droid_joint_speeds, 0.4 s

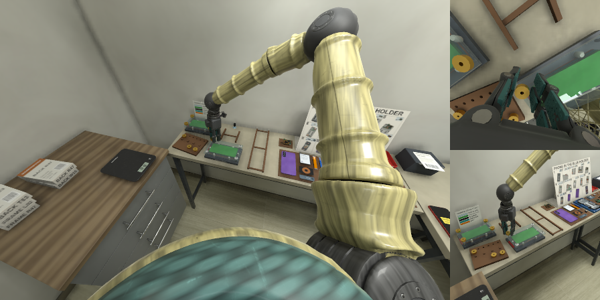R joints 122 26 33 96 -58 -51 -52, 792 -194 68, 0 0 -100, -100 -9 0, 31. Torso joints 664. Base. Head -19 46. Camera 126 -29 663, 66 -22 -72, -33 -95 0

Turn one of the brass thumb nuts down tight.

[-0.03, -0.11, 0.07, 0.01, 0.00, 0.02, 0.14, 0.73, 0.004, 0.000, 0.000, 0.000, 0.00, 0.00]
